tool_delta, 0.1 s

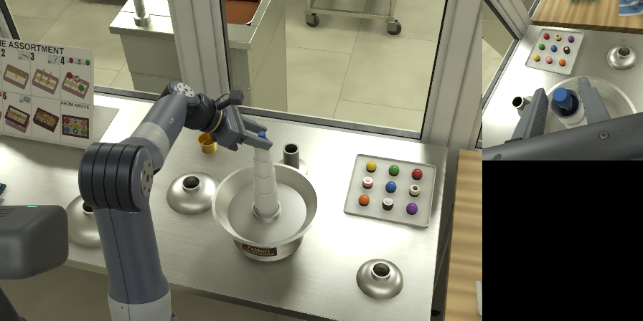R -22 946 970, 75 64 17, 23 0 -97, 38. Base. Camera 1298, -5 72 69, 100 7 0

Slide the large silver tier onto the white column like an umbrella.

R500499474
